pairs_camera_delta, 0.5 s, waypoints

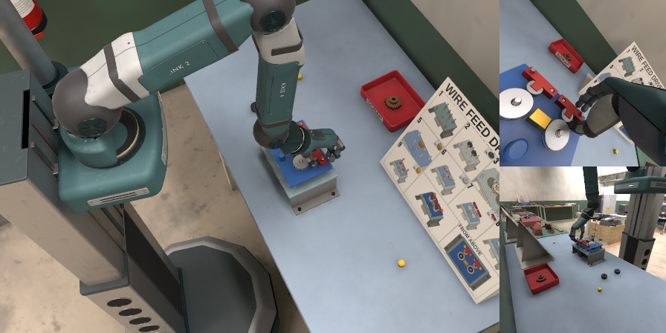R 179 -19 1351, 17 55 82, 92 -40 7, 28, tips 15 24 124, 24 67 126, 7 67 125. Base. Camera 2138, -12 -50 -86

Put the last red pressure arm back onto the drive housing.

position x=-6 y=-16 z=-20 rotation rx=-0.1 ry=-0.2 rz=-0.4 grip=+11 thumb thumb_x=+0 thumb_y=-6 thumb_z=+1 index index_x=+0 index_y=+8 index_z=+0 middle middle_x=-1 middle_y=+7 middle_z=+0 | base forward=+0 left=+0 turn_left=+0.0
